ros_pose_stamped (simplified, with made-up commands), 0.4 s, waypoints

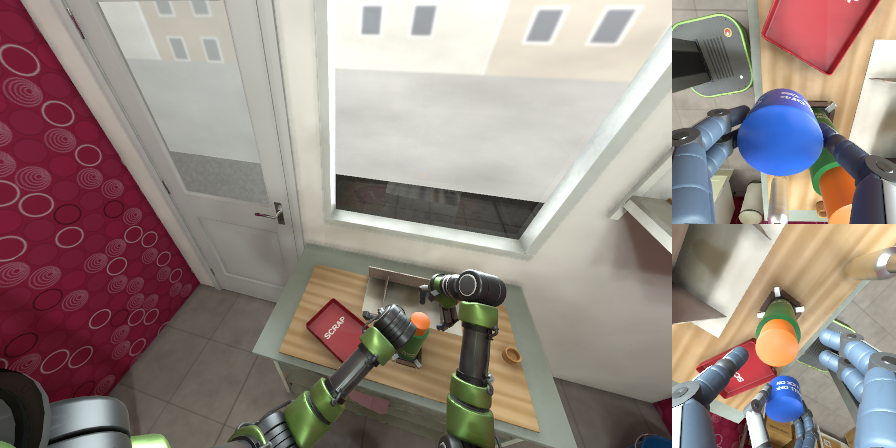R 517 -261 307, 0 0 -100, -86 -51 0, 69, tips 0 -44 145, 12 42 147, -12 42 147. L 455 -127 233, -1 0 -100, 96 -27 -1, 59, tips 0 37 145, 12 -39 146, -12 -40 147. Base. Camera 118 5 1002, 75 6 -66, 8 -100 0
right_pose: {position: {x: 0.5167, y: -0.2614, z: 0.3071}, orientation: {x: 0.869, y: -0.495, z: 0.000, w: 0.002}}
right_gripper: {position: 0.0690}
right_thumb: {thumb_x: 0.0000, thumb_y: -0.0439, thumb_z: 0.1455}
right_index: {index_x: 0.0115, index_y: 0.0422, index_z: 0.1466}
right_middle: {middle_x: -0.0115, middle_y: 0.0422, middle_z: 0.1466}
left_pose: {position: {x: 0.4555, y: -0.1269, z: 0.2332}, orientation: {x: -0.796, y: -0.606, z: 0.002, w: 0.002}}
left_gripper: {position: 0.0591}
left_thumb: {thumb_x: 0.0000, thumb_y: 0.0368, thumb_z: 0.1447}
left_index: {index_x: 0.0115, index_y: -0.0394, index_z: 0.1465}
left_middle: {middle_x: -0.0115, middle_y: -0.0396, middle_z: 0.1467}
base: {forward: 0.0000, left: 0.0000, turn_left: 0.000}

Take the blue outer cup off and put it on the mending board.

right_pose: {position: {x: 0.5172, y: -0.2362, z: 0.2519}, orientation: {x: 0.882, y: -0.472, z: -0.001, w: 0.001}}
right_gripper: {position: 0.0692}
right_thumb: {thumb_x: 0.0000, thumb_y: -0.0441, thumb_z: 0.1455}
right_index: {index_x: 0.0115, index_y: 0.0425, index_z: 0.1466}
right_middle: {middle_x: -0.0115, middle_y: 0.0425, middle_z: 0.1466}
left_pose: {position: {x: 0.4516, y: -0.1213, z: 0.1218}, orientation: {x: -0.808, y: -0.589, z: 0.002, w: 0.005}}
left_gripper: {position: 0.0445}
left_thumb: {thumb_x: 0.0000, thumb_y: 0.0034, thumb_z: 0.1341}
left_index: {index_x: 0.0115, index_y: -0.0103, index_z: 0.1396}
left_middle: {middle_x: -0.0115, middle_y: -0.0087, middle_z: 0.1397}
base: {forward: 0.0000, left: 0.0002, turn_left: 0.000}
